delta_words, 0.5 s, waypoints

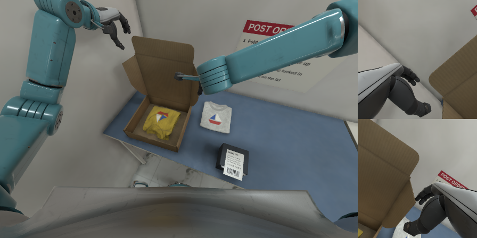R 99 325 385, -6 95 30, 42 -25 87, 61, tips 15 9 124, 21 85 125, 4 85 125. L -222 220 545, 10 91 40, -21 41 -89, 60, tips 15 -9 124, 21 -85 126, 4 -84 125. Base. Camera 619, 0 83 56, 100 0 0

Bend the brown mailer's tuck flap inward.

R right 1 close 1t500500500i500501500m500500500 L right 47 up 1 near 16 ccw 1 close 26t500487500i500515500m500515500 B500499500
